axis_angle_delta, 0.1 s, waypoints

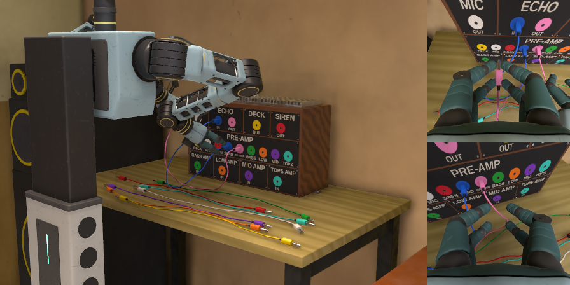R 467 -46 166, 81 -22 -55, -29 -96 -4, 25, tips 19 -21 131, 19 21 131, -19 20 131, -19 -20 131. L 468 114 241, 76 -1 -65, 1 -100 2, 5, tips 19 11 131, 19 -11 131, -19 -12 131, -19 12 131. Base. Camera -915 -1268 511, 73 66 -18, 67 -75 0

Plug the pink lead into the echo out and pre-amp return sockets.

right position: -1.5 -2.0 -0.9; rotation: -0.07 0.01 -1.00 8.5; gripper: 2.6; index: 0.0 0.0 0.0; middle: 0.0 0.0 0.0; ring: 0.0 0.0 0.0
left position: 0.0 0.0 0.0; rotation: -0.09 0.13 0.99 0.2; gripper: 0.6; thumb: 0.0 0.0 0.0; index: 0.0 0.0 0.0; middle: 0.0 3.0 -1.8; ring: 0.0 -3.0 -1.7
base: 0.1 0.0 0.0
